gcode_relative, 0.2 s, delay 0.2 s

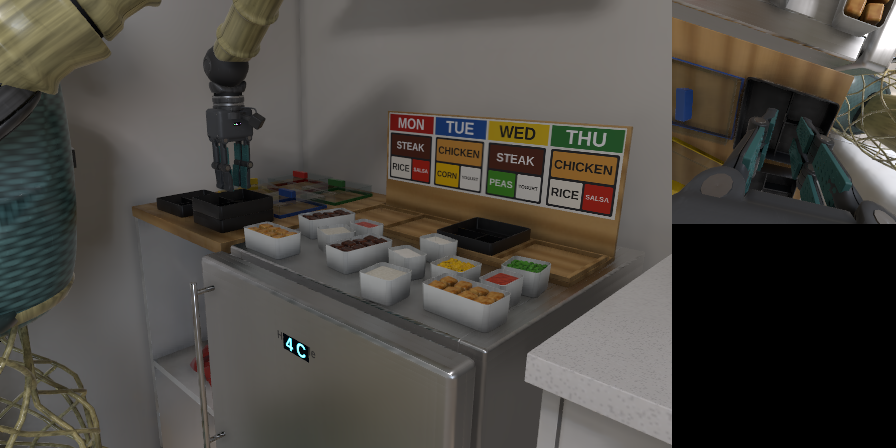R 519 127 94, 0 0 -100, -99 -16 0, 28. Base. Camera 76 -925 315, 53 80 -27, 83 -56 -1

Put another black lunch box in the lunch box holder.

G91 G1 X0.6 Y-1.1 Z-16.8
